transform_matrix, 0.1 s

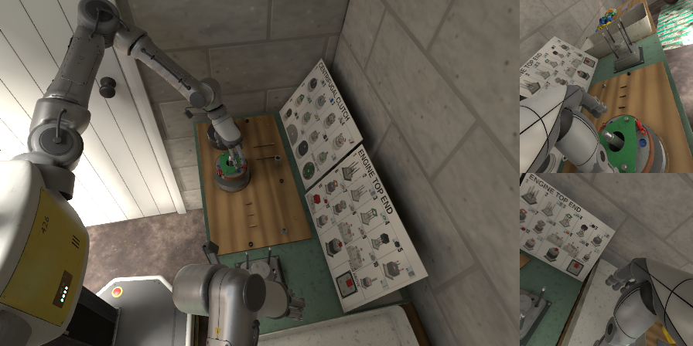R 553 -97 311, 0 0 -100, 100 0 0, 104, tips 9 -10 133, 25 112 135, 7 113 135, -11 113 131. L 470 452 137, 0 -1 -100, -61 79 -1, 104, tips 9 9 133, 25 -111 135, 7 -111 135, -11 -43 71. Base. Camera 511 -262 1041, 6 57 -82, 100 -7 2
right matrix: 0.000 1.000 -0.002 0.553 1.000 0.000 -0.002 -0.097 -0.002 -0.002 -1.000 0.311; gripper: 0.104; thumb: 0.009 -0.010 0.133; index: 0.025 0.112 0.135; middle: 0.007 0.113 0.135; ring: -0.011 0.113 0.131
left matrix: -0.793 -0.609 0.001 0.470 -0.609 0.793 -0.012 0.452 0.007 -0.010 -1.000 0.137; gripper: 0.104; thumb: 0.009 0.009 0.133; index: 0.025 -0.111 0.135; middle: 0.007 -0.111 0.135; ring: -0.011 -0.043 0.071
base: 0.000 0.000 0.000

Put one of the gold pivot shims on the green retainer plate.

right matrix: 0.000 1.000 -0.001 0.554 1.000 0.000 -0.001 -0.096 -0.001 -0.001 -1.000 0.311
left matrix: -0.793 -0.610 -0.001 0.471 -0.610 0.793 -0.013 0.452 0.009 -0.010 -1.000 0.140; gripper: 0.103; thumb: 0.009 0.009 0.134; index: 0.025 -0.110 0.136; middle: 0.007 -0.112 0.135; ring: -0.011 -0.044 0.070
